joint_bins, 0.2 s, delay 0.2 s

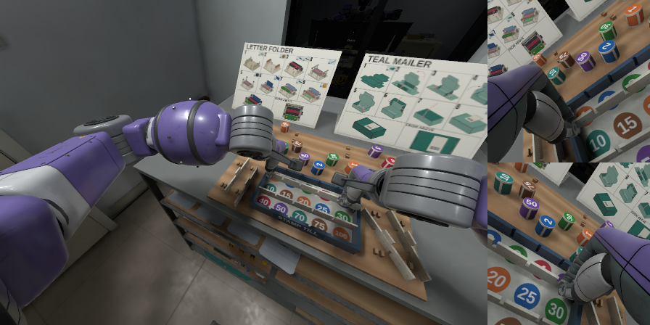R joints 125 43 -102 129 47 -81 94, 485 -87 55, 4 2 -100, 100 -3 4, 0, tips 16 39 124, 17 53 126, 7 45 63, -10 43 56. L joints 98 46 -70 129 41 -92 72, 491 107 58, 4 1 -100, -100 4 -4, 0, tips 16 -36 124, 17 -50 125, 7 -45 62, -11 -43 55. Torso joints 367. Base. Camera 178 37 399, 64 32 -70, 45 -89 0

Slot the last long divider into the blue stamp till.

123 128 126 128 122 129 129 0 128 128 128 128 128 128 128 128 128 128 128 128 124 128 126 127 123 131 129 0 128 128 128 128 128 128 128 128 128 128 128 128 128 128 128 128
